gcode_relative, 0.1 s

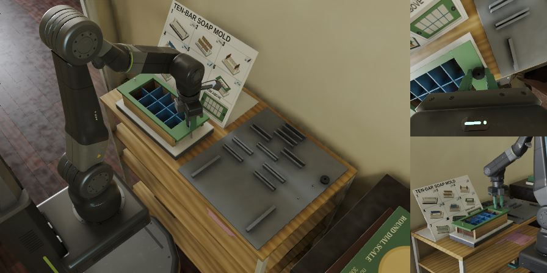R 423 -30 833, 0 0 -100, -33 -94 0, 28. Base. Camera -101 -710 1824, 41 47 -78, 75 -66 0

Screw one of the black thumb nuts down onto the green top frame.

G91 G1 X0.0 Y0.0 Z0.0 A0.0 B0.0 C-1.0 S0.0
